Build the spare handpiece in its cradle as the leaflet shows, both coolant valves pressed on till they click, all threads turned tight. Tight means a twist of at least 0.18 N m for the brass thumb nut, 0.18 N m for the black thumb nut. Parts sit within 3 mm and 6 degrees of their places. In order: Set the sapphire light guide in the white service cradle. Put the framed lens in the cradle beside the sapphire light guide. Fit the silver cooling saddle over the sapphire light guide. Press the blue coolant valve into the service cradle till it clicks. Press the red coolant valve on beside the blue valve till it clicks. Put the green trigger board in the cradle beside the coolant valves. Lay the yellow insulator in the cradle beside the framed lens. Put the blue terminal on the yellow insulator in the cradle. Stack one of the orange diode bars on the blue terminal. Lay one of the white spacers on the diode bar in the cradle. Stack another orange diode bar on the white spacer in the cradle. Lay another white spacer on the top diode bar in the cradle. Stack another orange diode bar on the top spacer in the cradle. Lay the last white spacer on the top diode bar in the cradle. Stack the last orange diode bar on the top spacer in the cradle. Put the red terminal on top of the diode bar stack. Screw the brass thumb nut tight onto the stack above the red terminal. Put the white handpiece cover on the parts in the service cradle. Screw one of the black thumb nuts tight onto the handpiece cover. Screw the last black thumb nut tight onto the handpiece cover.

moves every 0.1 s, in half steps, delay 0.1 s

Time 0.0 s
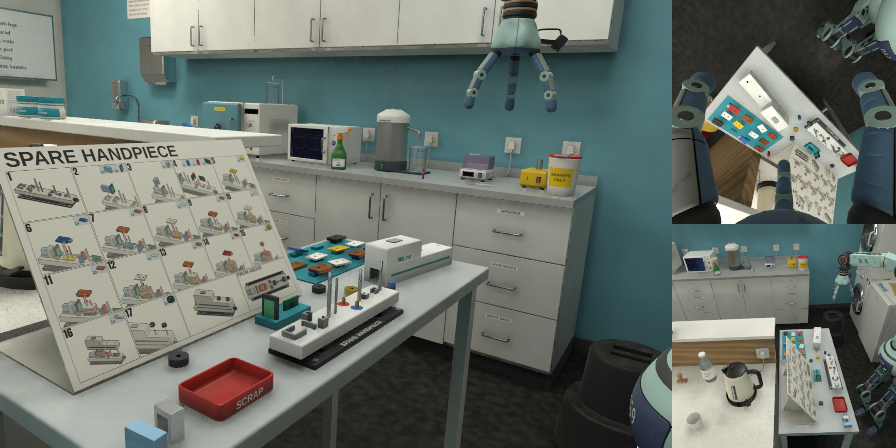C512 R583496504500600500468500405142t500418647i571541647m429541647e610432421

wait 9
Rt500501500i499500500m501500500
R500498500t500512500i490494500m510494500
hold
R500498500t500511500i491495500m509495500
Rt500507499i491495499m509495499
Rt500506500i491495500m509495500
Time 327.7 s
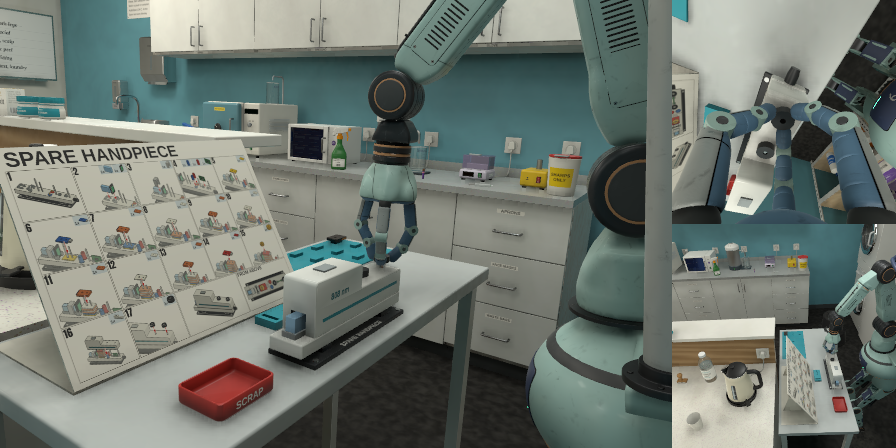C512 R523559457498600500574502433020t500482647i515508646m484509646e578431434

hold
R500500500
Ri490492494m507492496
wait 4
R499500498501534498500
R499498498499570496500t500516492i486489491m513490493
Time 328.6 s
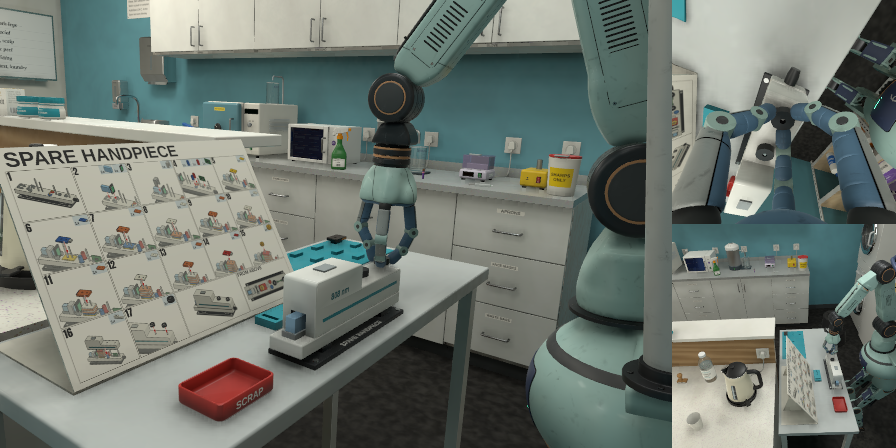C512 R523559457498600500574502433020t500482647i515508646m483509646e577432434

R498498499499594498500t500517491i485488490m514489492
R498500499498606499500i484488490
R500498500500612500500
R500498500500614500500
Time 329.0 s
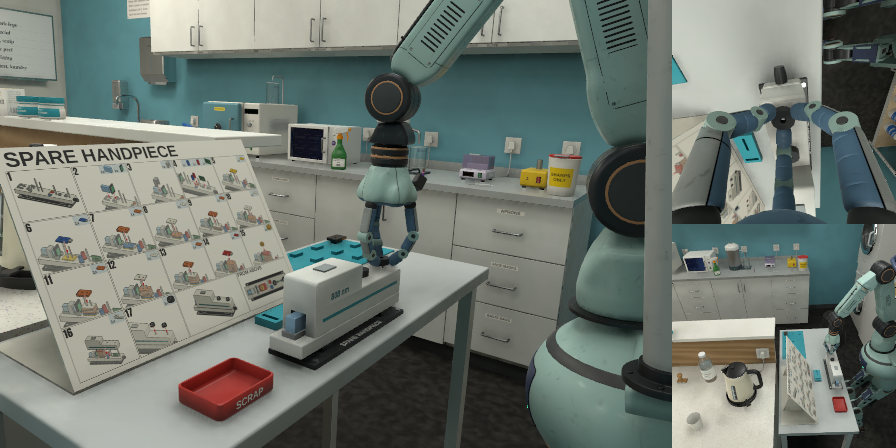C512 R523559457500600500519500402019t500482646i515508646m484509646e576432434

R500500500500614500500
R500500500500614500500
R500498500500614500500
R500498500500614500500
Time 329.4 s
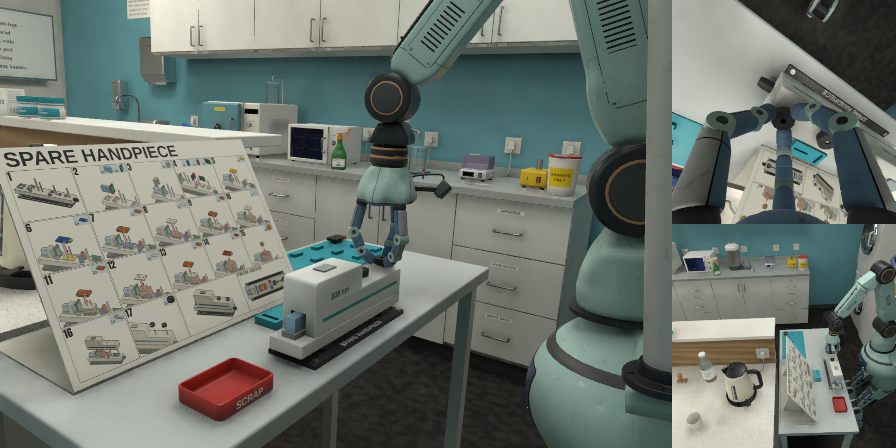C512 R523559457500600500439500421019t500483646i515508646m484509646e576432434

R500500500499614502500m513487492
R502500501499614502500
R502498501498614499500
R502498501498614499500
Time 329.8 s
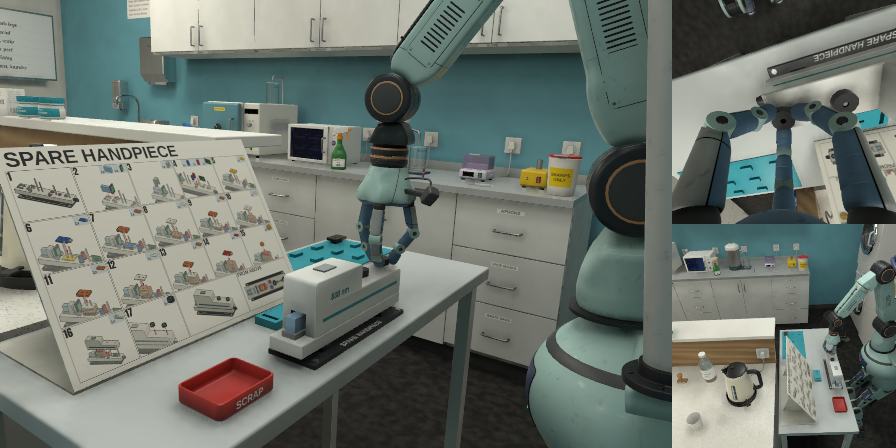C512 R523559457500600500400500494019t500483646i515508646m484509646e576432434

R502500501500614500500
R502500501500612500500
R502498499500612500500
R502498499500614500500
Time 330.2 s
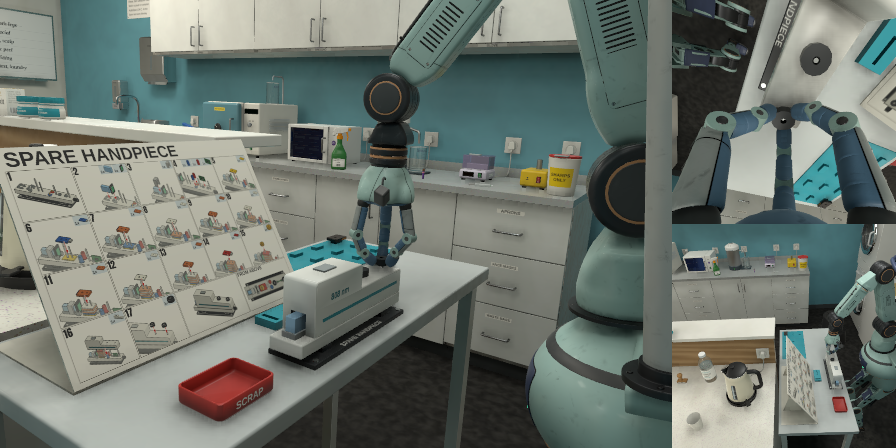C512 R523559457500600500430500572019t500483646i515508646m484509646e576432435

R502500499499614502500
R502500499499614502500
R502498499498614499500
R502498499498614499500
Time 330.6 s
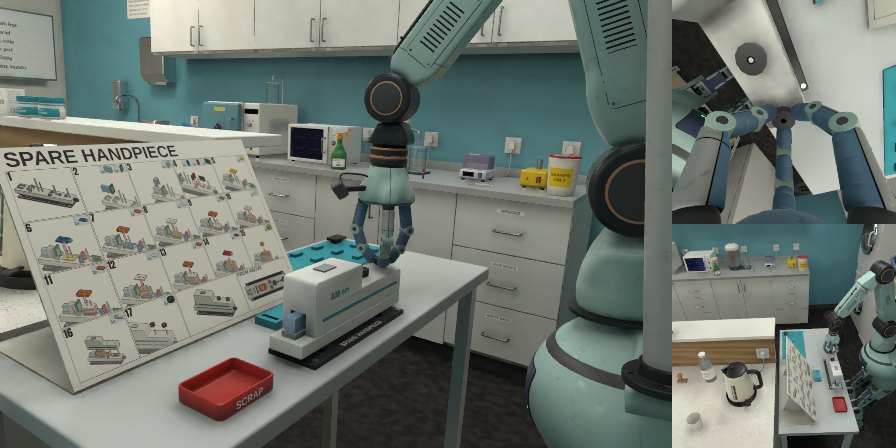C512 R523559457500600500508500600019t500483646i515508646m484509646e576432434

R502500499500614500500
R501500498500614500500
R501498498500614500500
R501500498500612500500t500512494i487491492m509491494
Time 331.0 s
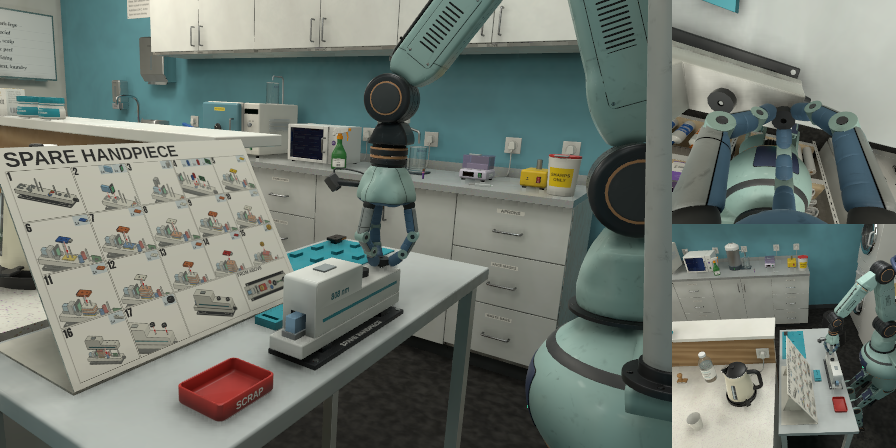C512 R523559457500600500580500560019t500483646i515508646m485509646e576432435

R501500498500600500500t500504498i496497498m503497498
R501498498500576500500t500499500i501501500m499500500
R501500498500514500500t500497500i503502500m497502500
R501500498500450500500t500497500m497501500
